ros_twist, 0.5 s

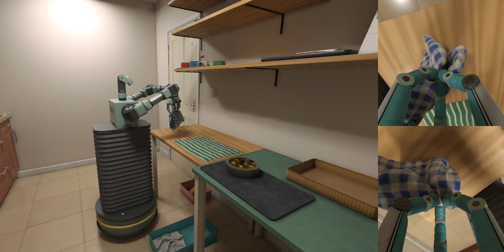R 500 47 211, 8 0 -100, -96 -26 -8, 3, tips 0 -11 144, 8 4 143, -8 3 142. L 610 158 212, 9 0 -100, 96 26 9, 5, tips 0 3 145, 10 -9 146, -12 -8 142. Base. Camera -319 -1680 546, 49 84 -24, 86 -50 1

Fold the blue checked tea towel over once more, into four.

right_twist: {linear: {x: 0.066, y: -0.005, z: 0.001}, angular: {x: -0.06, y: -0.06, z: 0.58}}
right_gripper: {position: 0.007}
right_thumb: {thumb_x: 0.000, thumb_y: 0.000, thumb_z: 0.000}
right_index: {index_x: 0.000, index_y: 0.000, index_z: 0.000}
right_middle: {middle_x: 0.000, middle_y: 0.000, middle_z: 0.000}
left_twist: {linear: {x: -0.011, y: 0.045, z: 0.000}, angular: {x: -0.07, y: -0.06, z: 0.58}}
left_gripper: {position: 0.013}
left_thumb: {thumb_x: 0.000, thumb_y: 0.000, thumb_z: 0.000}
left_index: {index_x: 0.000, index_y: 0.000, index_z: 0.000}
left_middle: {middle_x: 0.000, middle_y: 0.000, middle_z: 0.000}
cmd_vel: {linear: {x: 0.000, y: 0.000}, angular: {z: 0.000}}
